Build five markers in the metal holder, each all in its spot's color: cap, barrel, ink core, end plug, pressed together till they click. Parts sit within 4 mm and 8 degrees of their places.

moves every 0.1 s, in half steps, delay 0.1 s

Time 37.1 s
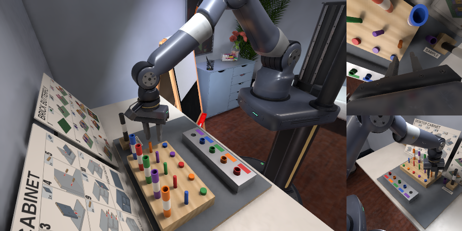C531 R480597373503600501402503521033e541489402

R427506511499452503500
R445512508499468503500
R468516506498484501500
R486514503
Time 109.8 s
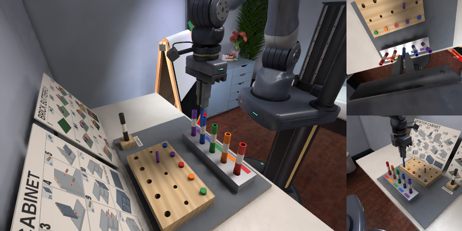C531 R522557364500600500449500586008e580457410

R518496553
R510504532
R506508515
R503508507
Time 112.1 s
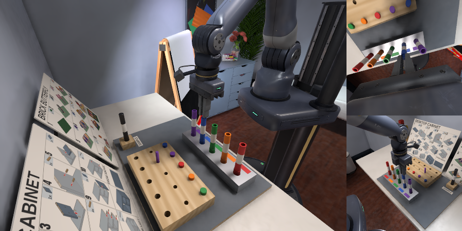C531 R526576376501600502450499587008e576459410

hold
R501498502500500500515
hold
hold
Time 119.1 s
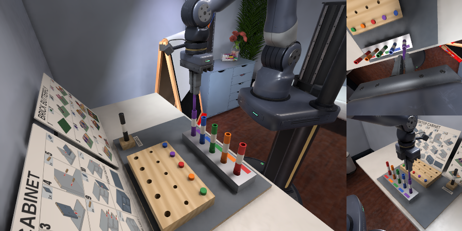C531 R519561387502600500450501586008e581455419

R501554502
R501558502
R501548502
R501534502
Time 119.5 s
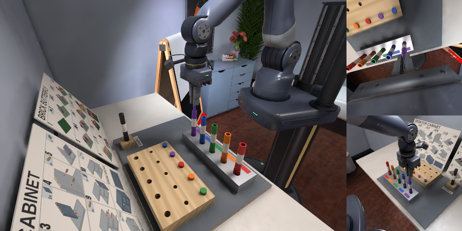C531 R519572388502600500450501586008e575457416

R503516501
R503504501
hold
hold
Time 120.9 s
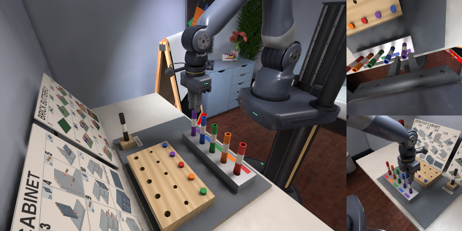C531 R519576387502600500450501586023e573459415

R469504454501500502500
R463518433
R467534421
R473546418
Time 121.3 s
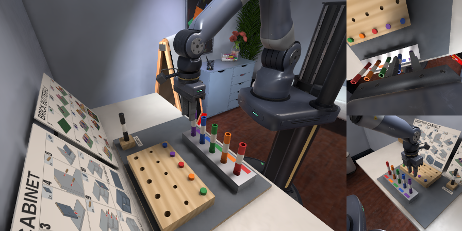C531 R512579376501600501450500587032e567463409

R478554421
R481558424
R486560430
R489558438
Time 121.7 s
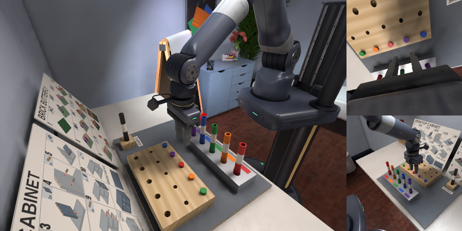C531 R507591358501600501450499586032e558474397

R493550453
R496540467
R498528484
R500518494
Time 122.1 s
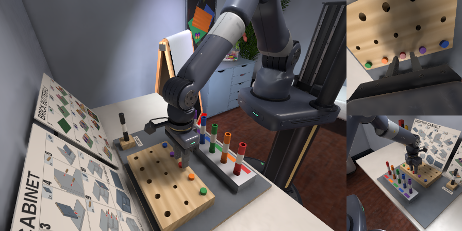C531 R506602348501600501450500587032e553484388

hold
hold
hold
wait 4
R501498504500500500467
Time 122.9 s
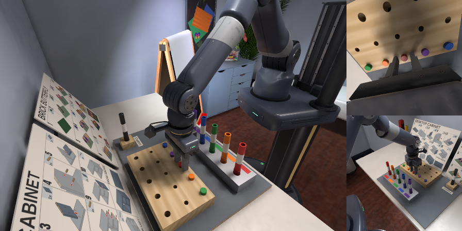C531 R506604348501600501450500586032e552486387

hold
hold
hold
hold
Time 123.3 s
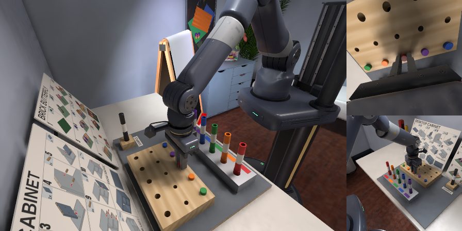C531 R506604348501600501450500586017e552486387

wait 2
R504484500
R511466500
R531446497
R555434492
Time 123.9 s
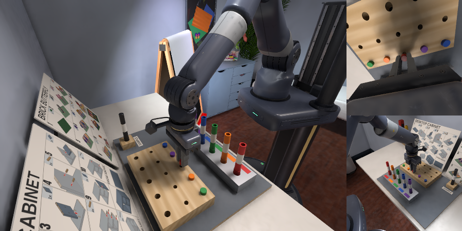C531 R507599348501600501450500586016e554484387

R571428490
R579430489
R585434486
R584440485
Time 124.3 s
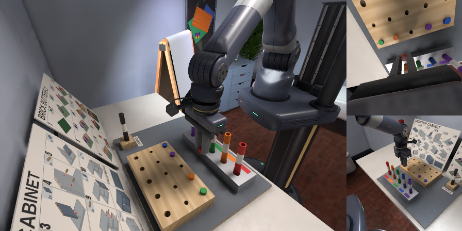C531 R523584345500600501450499586016e566472391

R582446485
R579452487
R568464489
R557478491
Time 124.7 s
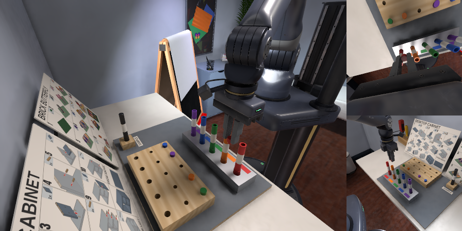C531 R540573342500600501450499586016e579463395

R536494494
R517506500
R504506500
R501504502
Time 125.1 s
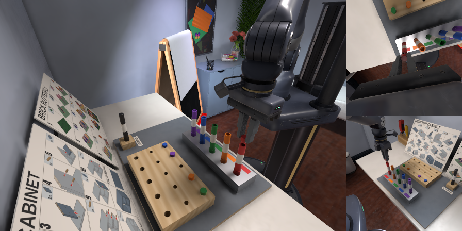C531 R547572340500600501450499587016e584461396

hold
hold
hold
R501502504
R501506504
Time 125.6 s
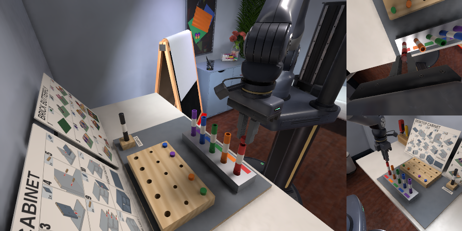C531 R547573340500600501450499587016e584461395

R501508504
R501508502
R501510502
R501512502
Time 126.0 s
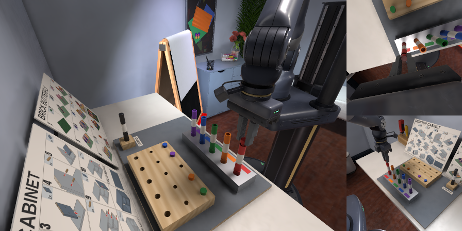C531 R547575341500600501450499587016e583462395

R501516502
R499518503
R501520504
R501518504
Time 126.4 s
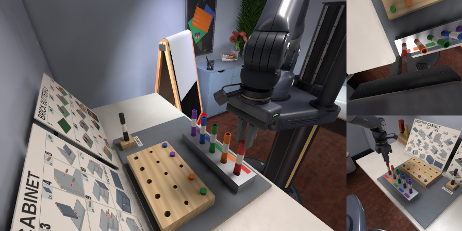C531 R547577340500600500450500587016e582462393

R501506504
R501494504
R499490503
R499490503
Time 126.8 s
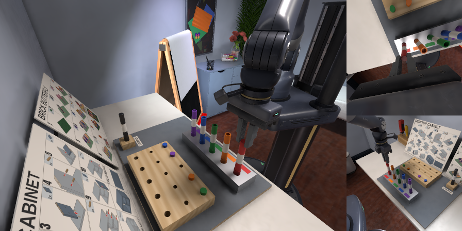C531 R547576341500600501450499586016e583462394

hold
hold
hold
R501502502499500503500
R501506502499500503516
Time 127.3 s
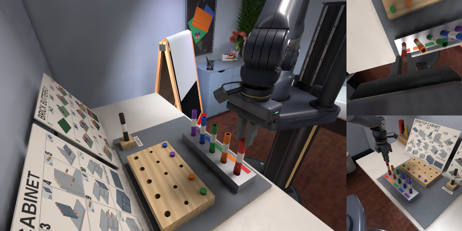C531 R547575341500600501450500587016e583462394

hold
R501502502
hold
hold
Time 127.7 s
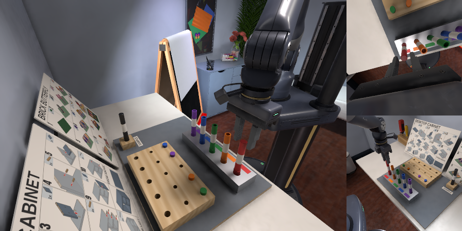C531 R547576341499600500450499586032e583462394

hold
R486500492
R468502484
R443518481501500497500
R425538484
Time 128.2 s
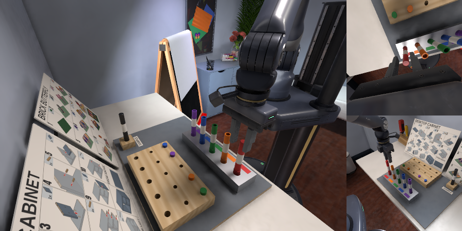C531 R542577338500600500450499586032e581464392

R415554490500500500500
R415562496
R421566501
R431564503
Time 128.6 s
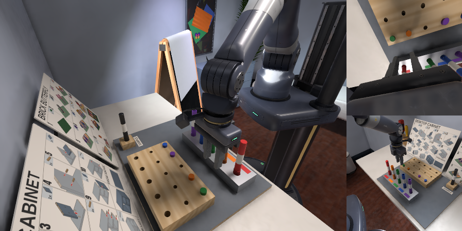C531 R524590336501600501450499586032e568475385

R446556506
R462548506
R480534503
R493522503
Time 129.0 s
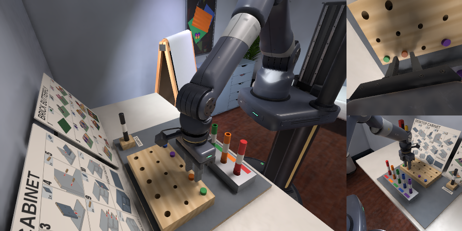C531 R513602336501600501450500586032e558485381

R499508503
hold
hold
R501498502500500500467
hold
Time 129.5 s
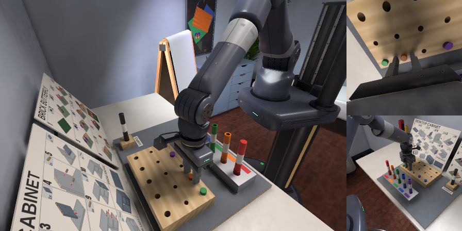C531 R513604336500600501450499586032e556487381

hold
R503500501
hold
hold
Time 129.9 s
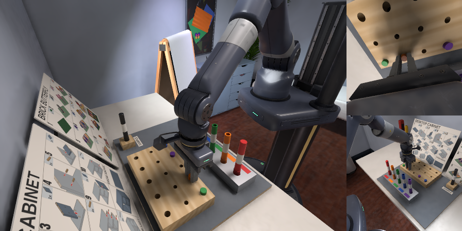C531 R512604336500600501450499586017e556488380

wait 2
R503486501
R506470504
R518446512
R534430521
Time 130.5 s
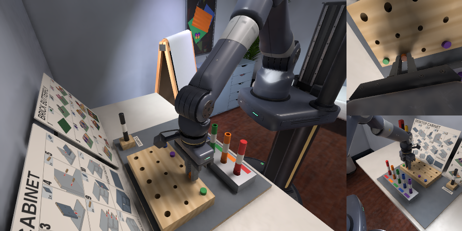C531 R513601336500600501450499586016e558486381

R548422529
R553424531
R556426534
R559432535
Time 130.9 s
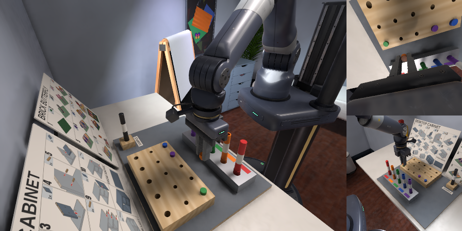C531 R522585342500600501450500586016e567472389

R559440535
R555450532
R548470529
R540490525
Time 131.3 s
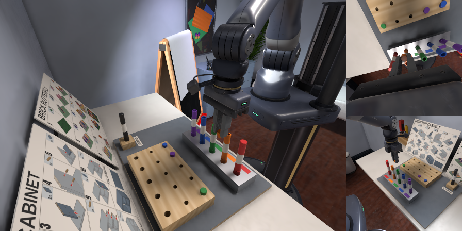C531 R534572349500600501450499587016e579461399

R525504516
R512510508
R501510504
R501506502
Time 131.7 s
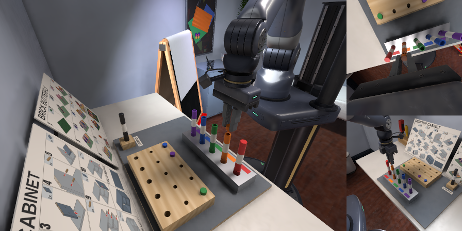C531 R540572352500600501450499586016e582459401

hold
hold
hold
R500502504
R500506504
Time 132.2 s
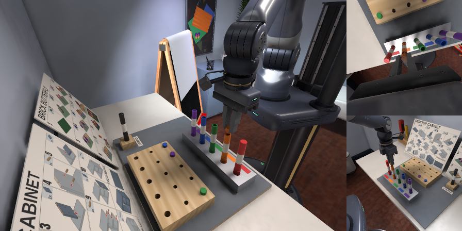C531 R540573352500600501450499586016e582459401

R499508503
R499508503
R501508502
R501510502
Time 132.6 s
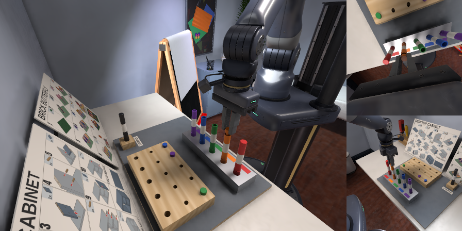C531 R540575352500600501450499586016e581460400

R501516502
R501520502
R501520504
hold
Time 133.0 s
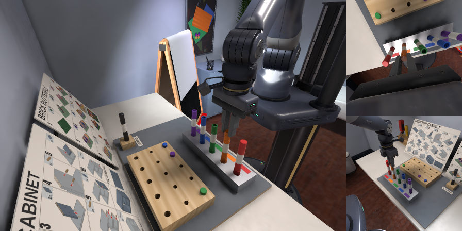C531 R540577352500600501450499586016e580461399

R501506504
R501494504
R501490504
R501490502
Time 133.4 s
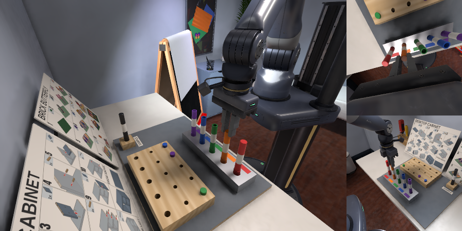C531 R540576352500600501450499586016e580460400

hold
hold
hold
R501504502
R501508502498500501516
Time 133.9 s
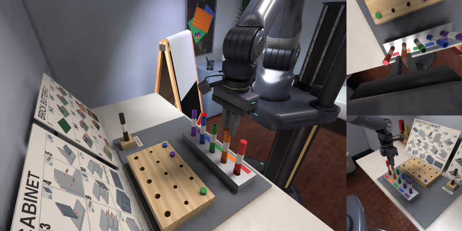C531 R540575352500600501450499586016e581460400

hold
hold
hold
hold
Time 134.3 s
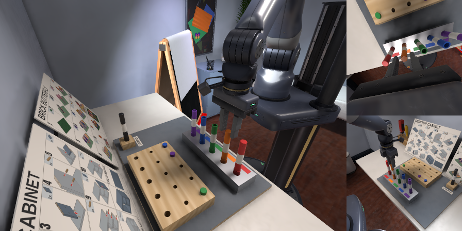C531 R540576352500600500450500586032e580460400

hold
R487500494
R473504480502500499500
R458518458
R447536441
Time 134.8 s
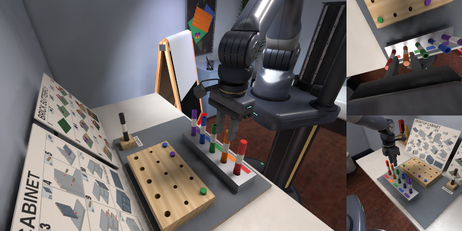C531 R536577349500600501450499586032e578462398

R446552433
R453560434
R461566438
R468566444
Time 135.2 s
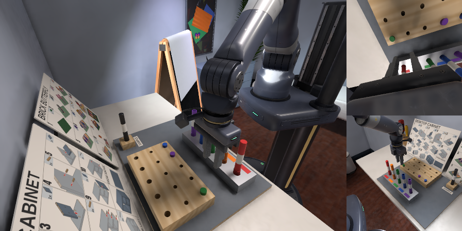C531 R525589334501600502450499586032e568475385

R474560456
R483550468
R491534482
R497520493
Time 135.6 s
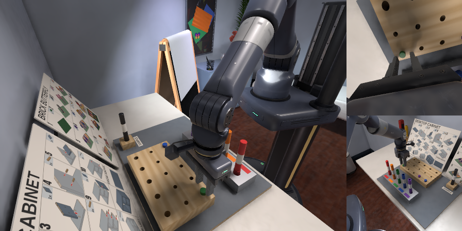C531 R520602325501600502450499586032e561488376

R500508500
hold
hold
R501498502498500501467
R501500502
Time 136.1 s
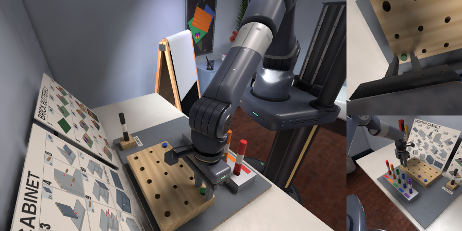C531 R519604325500600501450499586032e560490374

hold
hold
hold
hold
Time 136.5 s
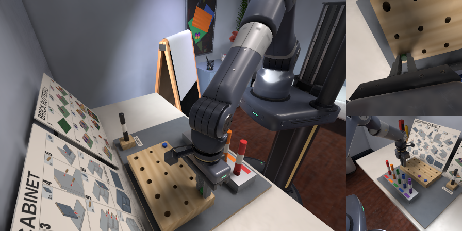C531 R519604325500600501450500586016e560490374

hold
R503484503
R504466509
R512446532
R519434555
R525428570
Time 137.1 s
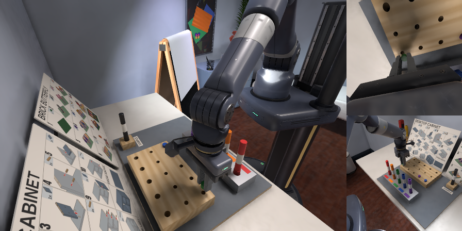C531 R520598327500600500450500586016e563485378

R527432575502500499500
R529436581
R529440581
R527444582
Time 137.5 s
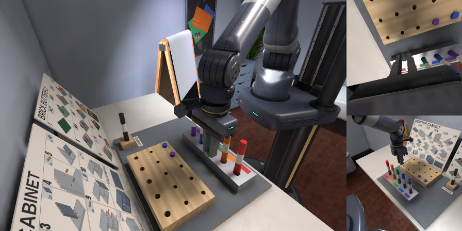C531 R526583343500600500450500586016e570469391

R526452578
R524464568
R521478554
R511494534
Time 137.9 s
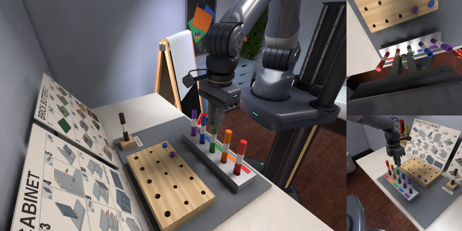C531 R531572359500600500450500586016e579459404

R505506519
R503508507
hold
R501500502
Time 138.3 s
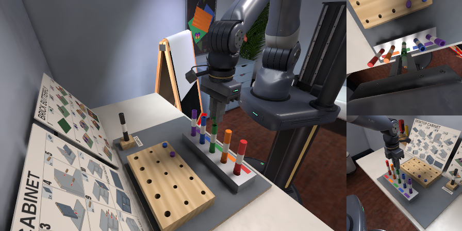C531 R533573364500600501450499586016e580458407

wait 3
R500504500
R500508500498500501500
R500508500
R501508502
